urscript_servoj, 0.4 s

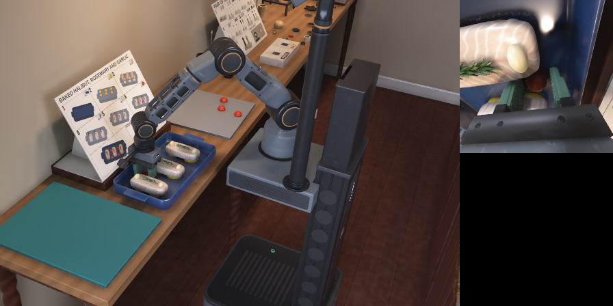R joints -44 40 95 0 45 -46, 411 344 898, 0 0 -100, 100 1 0, 42. Torso joints 517. Base. Camera -406 1572 1993, 32 -76 -56, -90 -43 6
servoj([-0.7752, 0.6967, 1.6567, -0.0023, 0.7923, -0.8006])
rq_move(141)
set_torso([0.517])
set_base([0.000, 0.000, 0.0000])

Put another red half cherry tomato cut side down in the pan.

servoj([-0.7708, 0.6358, 1.6604, -0.0023, 0.8493, -0.8048])
rq_move(122)
set_base([0.000, 0.000, 0.0005])
